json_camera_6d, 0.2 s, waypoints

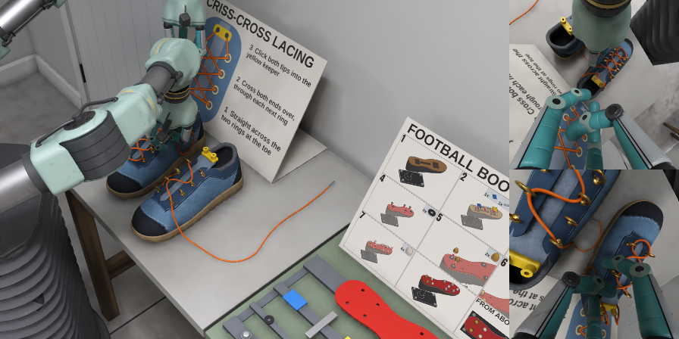R -174 -54 1345, -10 65 75, -76 -54 36, 30, tips 0 24 115, 19 11 147, -20 11 146. L -158 -225 1341, -10 91 40, -80 16 -57, 21, tips 0 -28 101, 12 -7 147, -12 -6 147. Base. Camera 1000, 0 -72 -70
{"right": {"position": [-0.174, -0.054, 1.345], "rotation": [-0.647, 0.533, -0.545, -0.756, -0.544, 0.365], "gripper": 0.030, "thumb": [0.000, 0.024, 0.115], "index": [0.019, 0.011, 0.147], "middle": [-0.020, 0.011, 0.146]}, "left": {"position": [-0.158, -0.225, 1.341], "rotation": [0.585, 0.381, -0.716, -0.804, 0.161, -0.572], "gripper": 0.021, "thumb": [0.000, -0.028, 0.101], "index": [0.012, -0.007, 0.147], "middle": [-0.012, -0.006, 0.147]}, "base": [0.000, 0.000, 0.000]}

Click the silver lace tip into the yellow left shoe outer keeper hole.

{"right": {"position": [-0.174, -0.036, 1.363], "rotation": [-0.647, 0.532, -0.546, -0.755, -0.544, 0.365], "gripper": 0.030, "thumb": [0.000, 0.024, 0.115], "index": [0.020, 0.011, 0.146], "middle": [-0.020, 0.011, 0.147]}, "left": {"position": [-0.158, -0.225, 1.341], "rotation": [0.586, 0.381, -0.716, -0.804, 0.161, -0.572], "gripper": 0.021, "thumb": [0.000, -0.028, 0.102], "index": [0.012, -0.007, 0.147], "middle": [-0.012, -0.006, 0.147]}, "base": [0.000, 0.000, -0.001]}
